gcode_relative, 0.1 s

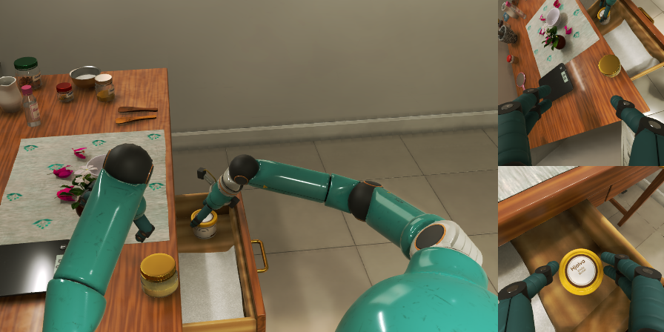R 769 -294 65, 58 2 -81, 17 -98 10, 64, tips 0 -41 146, 12 37 146, -12 42 147. L 598 119 383, 52 -24 -82, -85 -25 -46, 88, tips 0 53 146, 12 -52 147, -12 -52 147. Camera -169 711 1118, 51 -66 -55, -79 -61 -1

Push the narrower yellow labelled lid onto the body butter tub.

T1 G91 G1 X0.1 Y0.0 Z-1.6 A0.0 B0.0 C0.0 S48.5
T2 G91 G1 X0.0 Y0.0 Z0.0 A0.0 B0.0 C0.0 S88.9
